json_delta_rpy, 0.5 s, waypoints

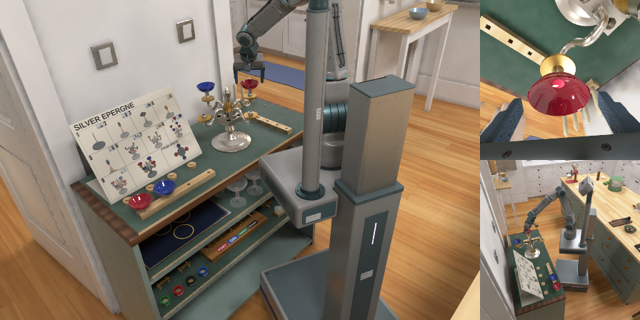R 523 106 253, 37 -11 -92, 35 94 3, 94. Base. Camera -857 610 839, 79 -25 -55, -34 -94 -7

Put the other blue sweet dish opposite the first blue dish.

{"arm": {"position": {"x": -56.2, "y": 75.2, "z": 41.1}, "rotation": {"roll": 0.0, "pitch": -0.1, "yaw": 0.0}}}
